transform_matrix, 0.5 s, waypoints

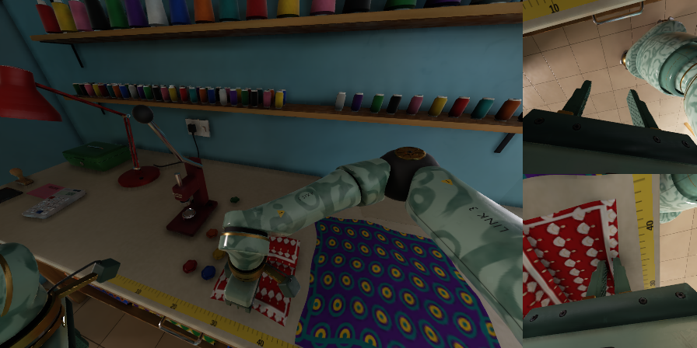R 406 -34 154, 0 0 -100, -87 50 0, 12. L 343 238 200, -7 0 -100, -82 -57 6, 59. Base. Head -12 32. Camera 218 -19 592, 83 -18 -53, -21 -98 0
right matrix: -0.498 -0.867 0.001 0.406 -0.867 0.498 0.000 -0.034 -0.001 -0.001 -1.000 0.154; gripper: 0.012
left matrix: 0.570 -0.819 -0.067 0.343 -0.821 -0.572 0.000 0.238 -0.039 0.055 -0.998 0.200; gripper: 0.059
base: 0.000 0.000 0.000
head: -0.211 0.558

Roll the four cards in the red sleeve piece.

right matrix: -0.497 -0.868 0.005 0.410 -0.868 0.497 -0.001 -0.036 -0.001 -0.005 -1.000 0.152; gripper: 0.006
left matrix: 0.570 -0.819 -0.068 0.343 -0.820 -0.572 0.000 0.238 -0.039 0.056 -0.998 0.199
